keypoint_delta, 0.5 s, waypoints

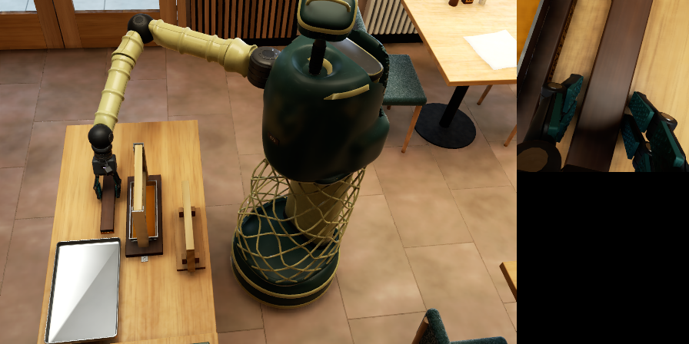R -454 1591 1201, 5 93 -37, -99 0 -14, 58. Base. Camera 1622, 6 77 64, 100 -7 0

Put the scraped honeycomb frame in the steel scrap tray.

R503444495499503507499502507
